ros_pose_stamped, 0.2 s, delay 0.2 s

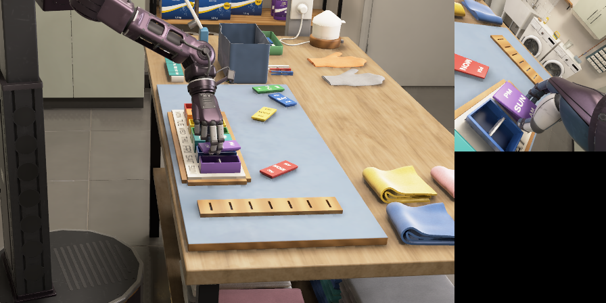R 221 -653 89, 1 1 -100, -12 -99 -1, 35, tips 12 15 104, 20 63 105, 5 63 105, -9 36 47, -18 35 43. Base. Camera -393 -2088 773, 38 83 -41, 92 -39 5
pose: {position: {x: 0.2211, y: -0.6530, z: 0.0892}, orientation: {x: -0.998, y: 0.058, z: -0.004, w: 0.004}}
gripper: {position: 0.0352}
thumb: {thumb_x: 0.0116, thumb_y: 0.0150, thumb_z: 0.1045}
index: {index_x: 0.0203, index_y: 0.0627, index_z: 0.1051}
middle: {middle_x: 0.0048, middle_y: 0.0628, middle_z: 0.1050}
ring: {ring_x: -0.0089, ring_y: 0.0359, ring_z: 0.0471}
little: {little_x: -0.0184, little_y: 0.0351, little_z: 0.0427}
base: {forward: 0.0000, left: 0.0000, turn_left: 0.000}

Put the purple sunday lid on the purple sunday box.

pose: {position: {x: 0.2160, y: -0.6660, z: 0.0833}, orientation: {x: -0.992, y: 0.126, z: -0.001, w: 0.001}}
gripper: {position: 0.0202}
thumb: {thumb_x: 0.0125, thumb_y: 0.0309, thumb_z: 0.1015}
index: {index_x: 0.0197, index_y: 0.0555, index_z: 0.1040}
middle: {middle_x: 0.0053, middle_y: 0.0548, middle_z: 0.1029}
ring: {ring_x: -0.0091, ring_y: 0.0361, ring_z: 0.0470}
little: {little_x: -0.0181, little_y: 0.0351, little_z: 0.0427}
base: {forward: 0.0001, left: 0.0001, turn_left: 0.000}
